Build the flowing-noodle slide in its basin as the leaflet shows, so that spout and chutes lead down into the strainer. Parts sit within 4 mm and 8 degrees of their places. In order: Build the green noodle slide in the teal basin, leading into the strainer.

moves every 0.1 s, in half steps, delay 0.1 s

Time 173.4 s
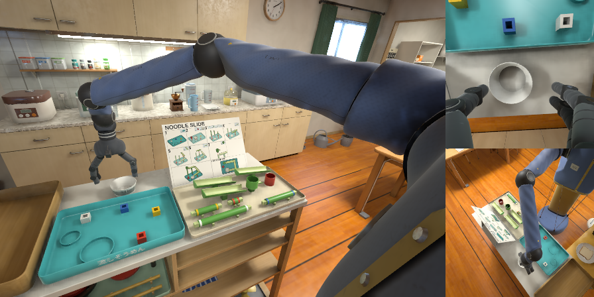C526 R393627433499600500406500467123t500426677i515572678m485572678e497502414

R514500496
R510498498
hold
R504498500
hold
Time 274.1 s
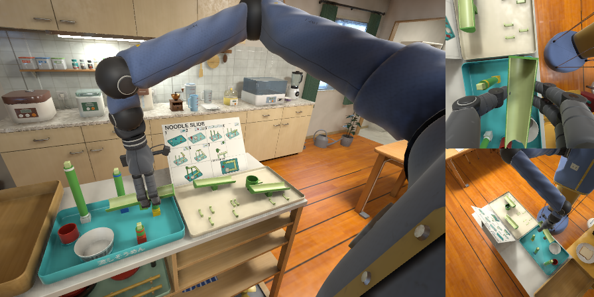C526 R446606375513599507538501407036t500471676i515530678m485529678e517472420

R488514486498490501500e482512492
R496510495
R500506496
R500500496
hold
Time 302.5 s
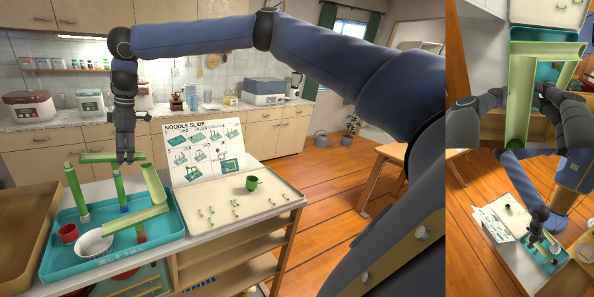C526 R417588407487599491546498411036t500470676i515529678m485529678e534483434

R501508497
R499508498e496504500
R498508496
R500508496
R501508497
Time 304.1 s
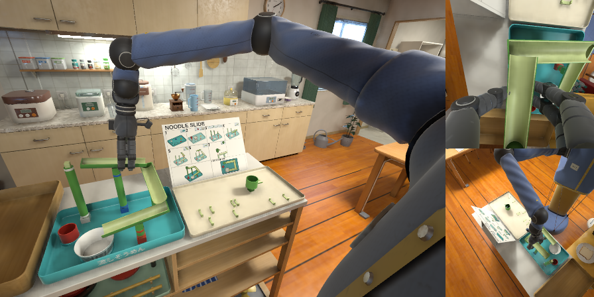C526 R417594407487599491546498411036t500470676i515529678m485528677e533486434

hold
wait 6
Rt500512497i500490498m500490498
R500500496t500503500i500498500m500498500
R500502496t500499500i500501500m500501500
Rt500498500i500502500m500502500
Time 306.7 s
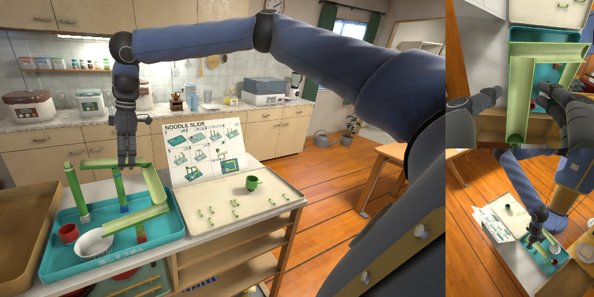C526 R420589408487599492546499411065t500456676i515543678m485543678e539482436

R606494530500510496500e587498531
R610506530500510494500e587496527
R609514528501512493500e588484520
R609520528502512495500e589484515
R611524527500510496500e592504518
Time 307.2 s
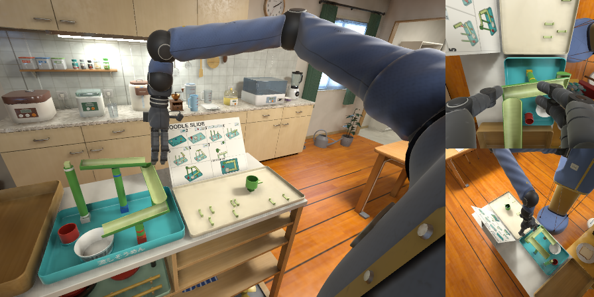C526 R450590417490599495536499407065t500456676i515543678m485543678e566479442

R612528529500510494500e593520520
R613530531501510493500e592524518
R610530530502510495500e592526514
R609530528502510495500e595528510
R609532528502510495500e594530507
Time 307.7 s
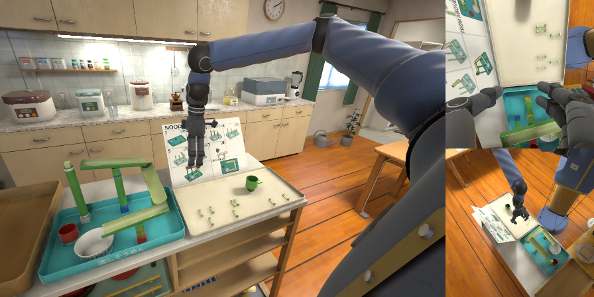C526 R481599426493600496527498404065t500456676i515543678m485543678e593485446

R610534530502512495500e597532503
R607534529502512495500e595534499
R609536528501510493500e594536496
R607536529502510495500e596538491
R607536527502510495500e594540487
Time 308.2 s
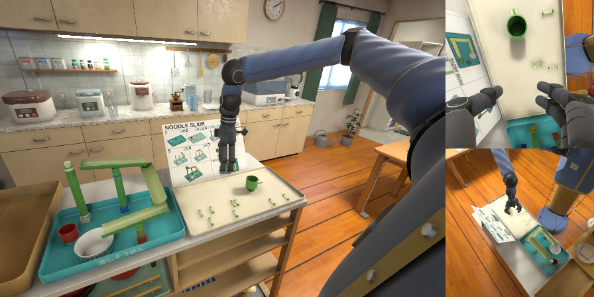C526 R512609435497600498516499401065t500456676i515543678m485543678e621494445

R602534527502510495500e591538484
R592534523502510495500e577536483
R575530519503508497500e567532483
R556528514503506497500e547528487
R535524507e534532492
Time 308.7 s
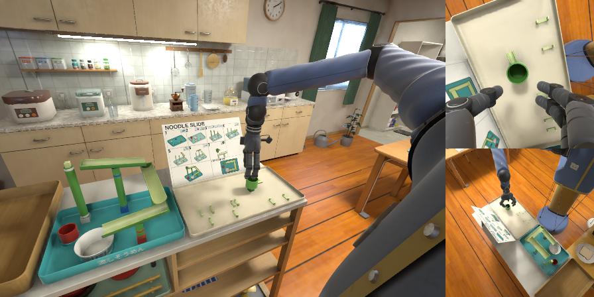C526 R537619442499600500508500400065t500456676i515543678m485543678e641503441

R517516504
R504510500
hold
R500500496
hold
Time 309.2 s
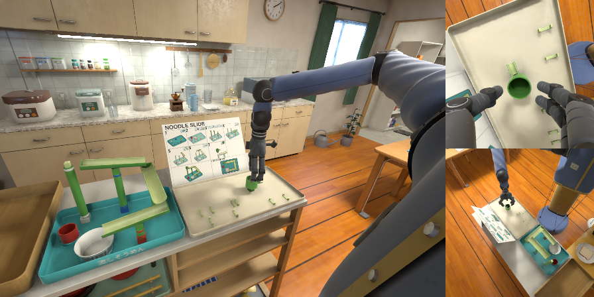C526 R540623443500600501507501400065t500456676i515543678m485543678e643506441

hold
hold
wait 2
R497496497
hold
hold
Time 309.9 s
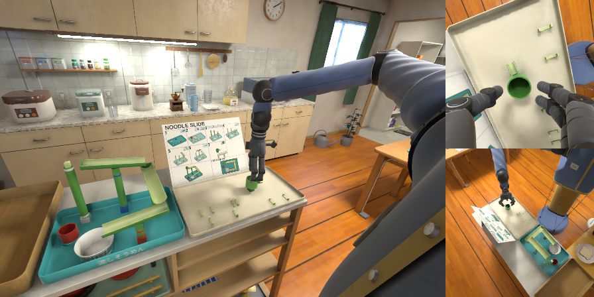C526 R540623443500600501507501400065t500456676i515543678m485543678e643506441

R499516498
R499534498
R499538498
R501532497
R501522497
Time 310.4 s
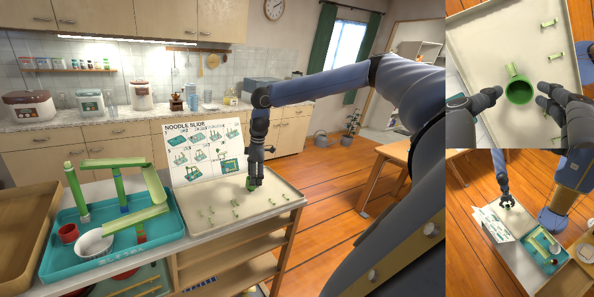C526 R540631443500600500507500400065t500456676i515543678m485543678e641508442

R501514497
hold
hold
hold
Rt500505500i500495500m500495500
hold
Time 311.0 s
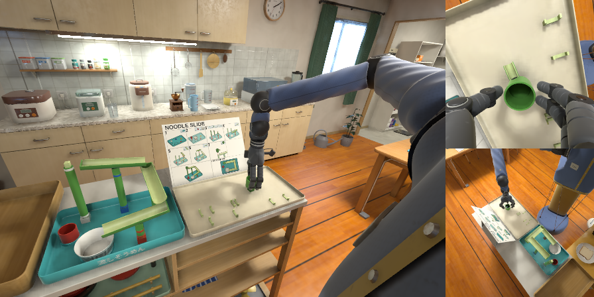C526 R540633443500600501507501400065t500456676i515543678m485543678e641509442

Ri500495500m500495500
Rt500505500i500495500m500495500
Ri500495500m500495500
Rt500505500i500495500m500495500
Rt500500501i500495500m500495500
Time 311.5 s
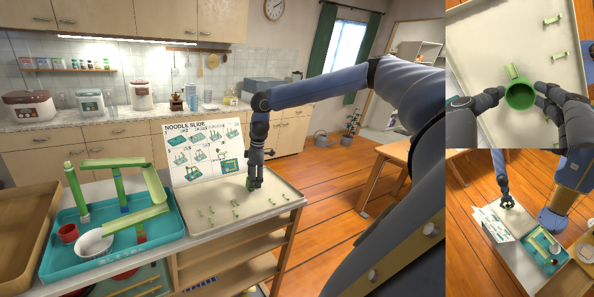C526 R540633443500600501507501400051t500463676i515536678m485536678e641509442

Rt500502500i500498500m500498500
Rt500508498i500495499m500495499
Rt500515496i500492498m500492498
R497486497t500515496i500490497m500491497
R493464494t500515496i500488497m500489497e499486498
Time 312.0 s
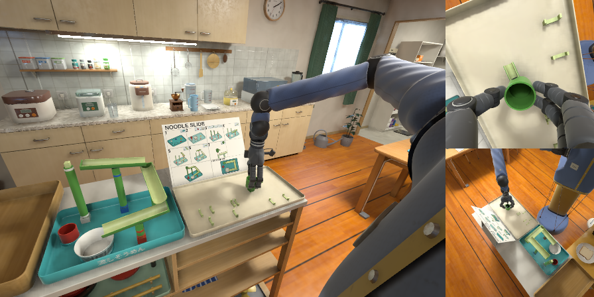C526 R540633443500600501507501400047t500464676i515534678m485534678e641509442

R471444488e480476504
R438436480500502500500e445468514
R411434474e420460520
R398436473e406454519
R395440472500502500500
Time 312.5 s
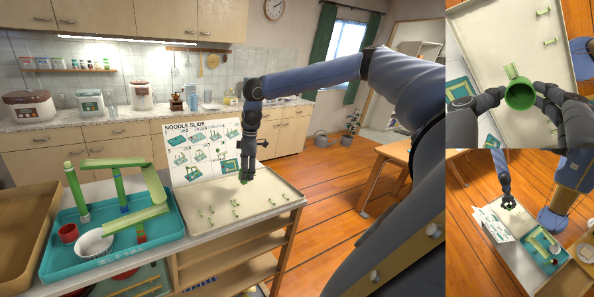C526 R525618439500600501506501400047t500465676i515534678m485534678e624498446

R394440470
R394440468
R394440468500502500500e397458502
R394442468e397458497
R394444468e400452489
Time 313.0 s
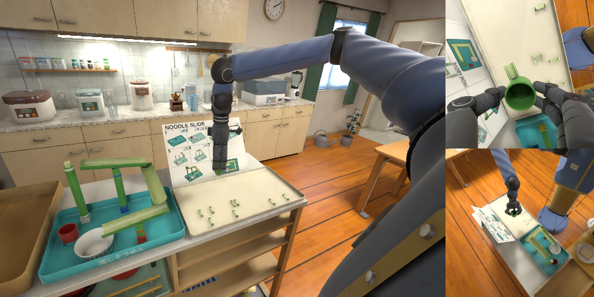C526 R495602432501600501504501400047t500465676i515534678m485534678e594486447

R396446469501502502500e400436479
R394442470e400442474
R392440469e401464476
R392444469500502500500e402472473
R393446471e403476471
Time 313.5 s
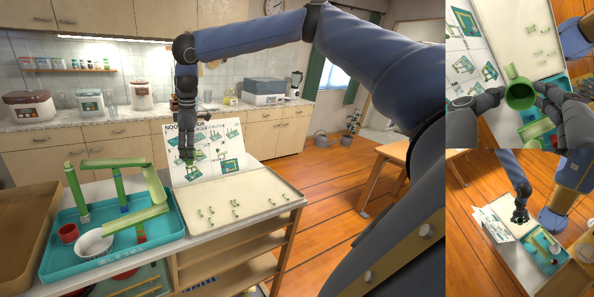C526 R465587424500600501503501400047t500465676i515534678m485534678e565472440

R394448468501502502500e404456457
R394452468e404446447
R391452467501502502500e402464447
R388458466e399486451
R386466470e396498448
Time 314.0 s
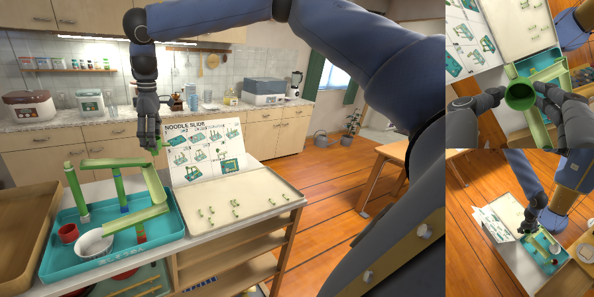C526 R434575416501600501501501400047t500465676i515534678m485534678e537461426

R383474469501502502500e394504442
R382478467e391508437
R384480466e391510431
R386480465503502501500
R388482466e395514414
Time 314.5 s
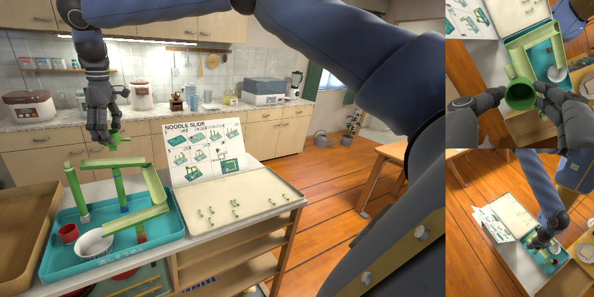C526 R401569408501600500500500400047t500465676i515534678m485534678e506462406

R396486469501502502500e402508404
R411488474e413516411
R433492480503502503500e431526433
R455500486e451526455
R479506496
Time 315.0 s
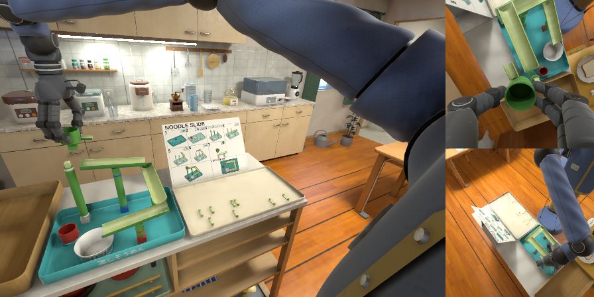C526 R377566401501600501498501400047t500465676i515534678m485534678e486465385

R495508498
R501504497
R501502497
hold
hold
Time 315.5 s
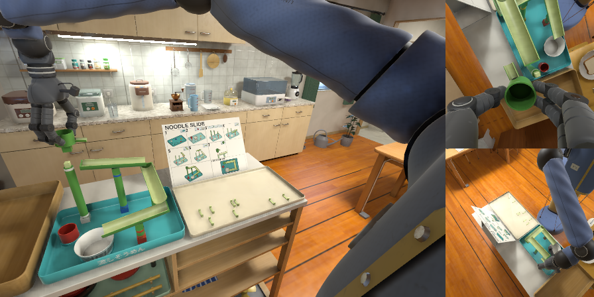C526 R375568401500600501498501400047t500465676i515534678m485534678e485466385

hold
hold
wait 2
R503498497
R505498496
hold
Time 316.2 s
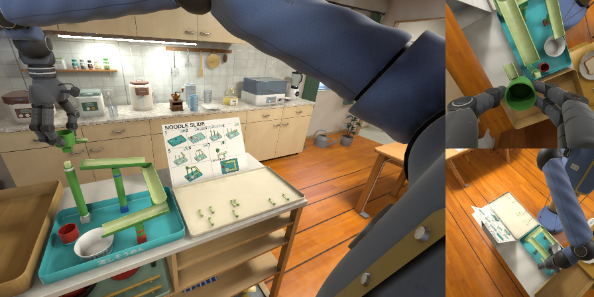C526 R375568401500600501498501400047t500465676i515534678m485534678e486466386

hold
hold
R510498476
R519498457
R523496451500502500500
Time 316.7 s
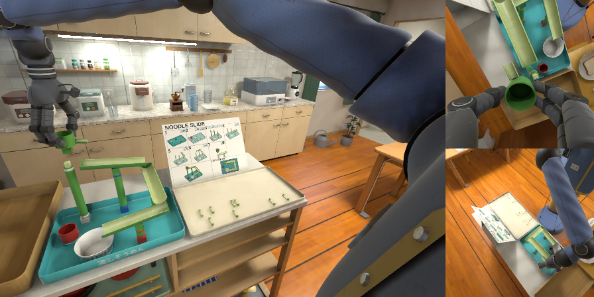C526 R377568397500600501498501400047t500465676i515534678m485534678e488464388

R523496456
R516500465
R510506476497502499500
R504508488
R500506496
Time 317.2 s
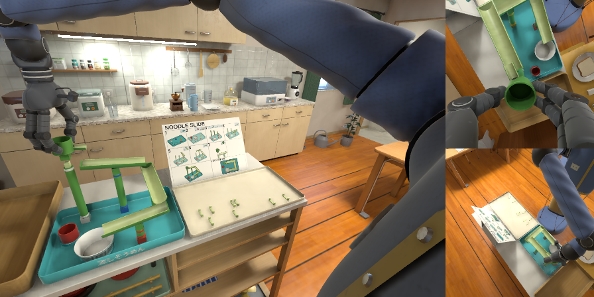C526 R381570390500600501496501400047t500465676i515534678m485534678e491464391

R500502496
hold
R503498497
R501498497
hold
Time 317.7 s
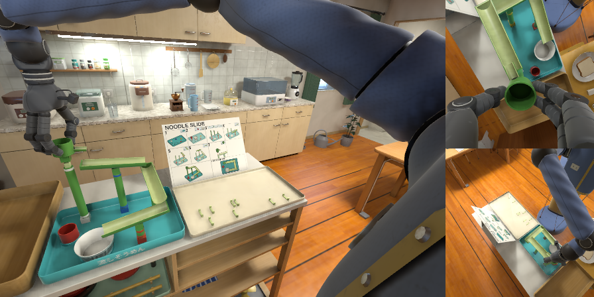C526 R381570390500600500496500400047t500465676i515534678m485534678e491464391

hold
hold
R501502497
R501506497
R500510496
R500510496
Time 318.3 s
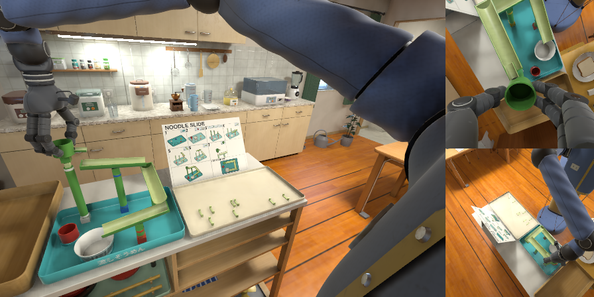C526 R381572390500600500496500400047t500465676i515534678m485534678e490465391

R500508496
R501508497
R503510497501500502500
R501510497
R501508497
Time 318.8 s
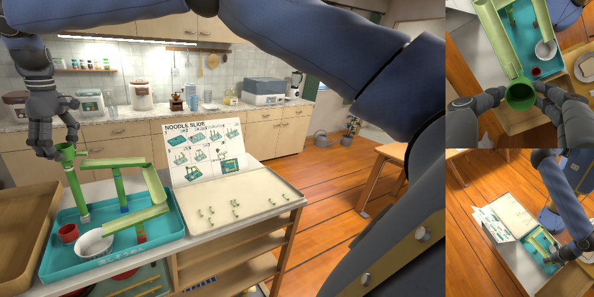C526 R381575390500600501496501400047t500465676i515534678m485534678e491467393

R500508496
R500504496
R498504496
hold
R501498497
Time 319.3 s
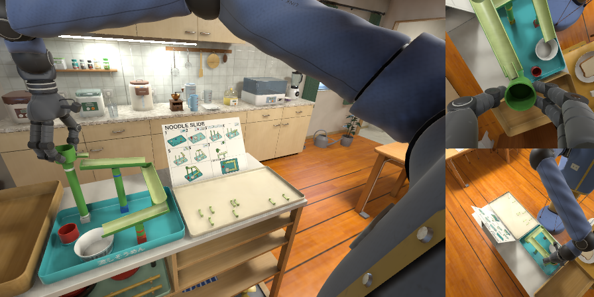C526 R381576390499600501496501400047t500465676i515534678m485534678e490468393

hold
hold
R500498496
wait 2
Rt500511498i500491498m500492499
Rt500504499i500496499m500497499
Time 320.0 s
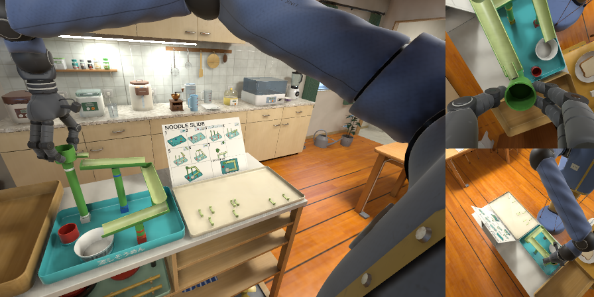C526 R381576390499600501496501400050t500463676i515535678m485535678e491467393

Rt500499500i500501500m500501500
Rt500498500i500502500m500502500
Rt500497500i500503500m500503500
Rt500496500i500504500m500504500
Rt500489500i500511500m500511500
Rt500484500i500517500m500517500
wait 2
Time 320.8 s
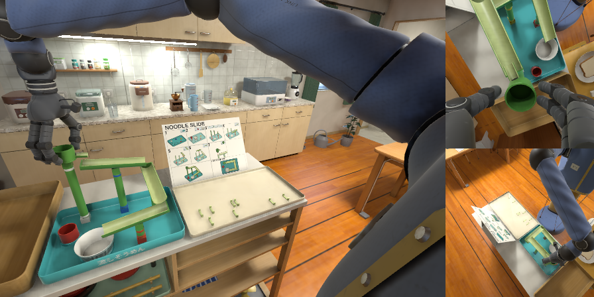C526 R381576390499600501496501400081t500447676i515551678m485551678e491467393

hold
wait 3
R500494496
R500474496
R504452494e497470477
R517434484e511444474
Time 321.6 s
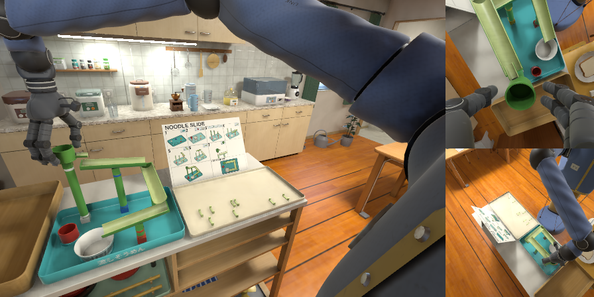C526 R381573390499600501496500400086t500445676i515554678m485554678e492463392

R533426471
R551432461
R560444456
R560454456e540448498
R552460459e537444489
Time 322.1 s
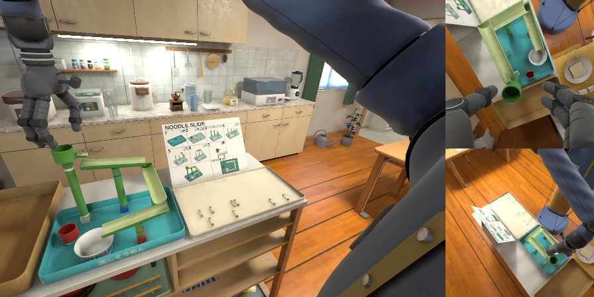C526 R393555381499600501496501400086t500445676i515554678m485554678e504447393

R539470464e524466494
R524480475e512488502
R514490488
R507494495
R505496496
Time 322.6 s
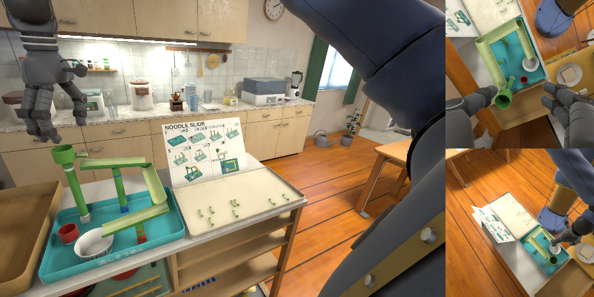C526 R401550375499600501496501400086t500445676i515554678m485554678e510441393

hold
hold
hold
hold
hold
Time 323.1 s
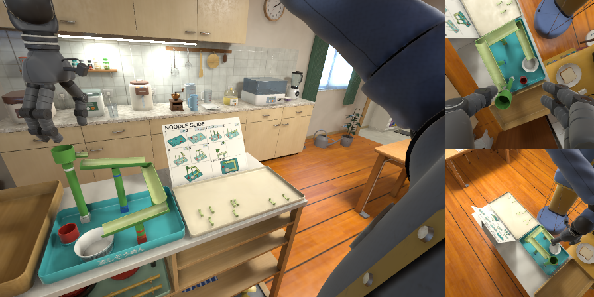C526 R401550375499600501496501400086t500445676i515554678m485554678e510441393

hold
R500498496
R498498494
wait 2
R501498497
hold
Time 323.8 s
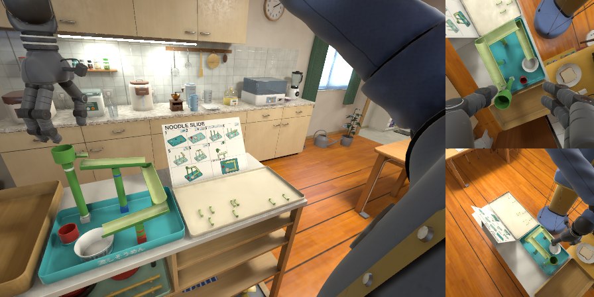C526 R401550375499600501496501400086t500445676i515554678m485554678e510441393

R509504501502504499500t500508500i500492500m500492500
R526520511503516501500t500502500i500499500m500499500
R545538520503528503500t500506500i500496500m500495500
R561554531504540505500t500505500i500495500m500495500
R569564536504546505500i500495500e549540571
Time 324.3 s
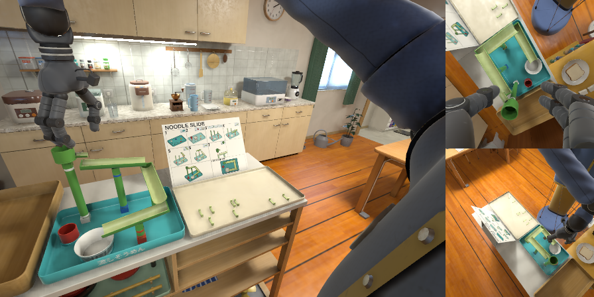C526 R410558380498600504475503403075t500451676i515549678m485548678e517446403

R574566536504548505500t500505500i500495500m500495500e550540568
R573568535502548506500t500501500i500499500m500499500e549546566
R571570535503546507500t500507500i500495500m500495500e550548564
R571574535503546507500t500501500i500499500m500499500e549550560
R567572535503546507500t500506499i500495499m500495499
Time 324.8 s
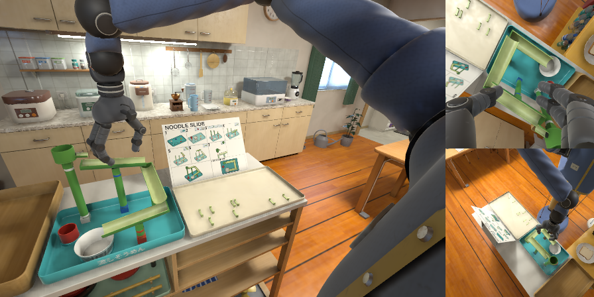C526 R430578391494599509434503425063t500458676i515543678m485543678e532457421

R560566529502542506500t500498500i500499500m500499500
R550558522502534506500m500500501
R537548517502524504500m500501501
R524536510501512502500m500501500e513524516
R512524504500504500500
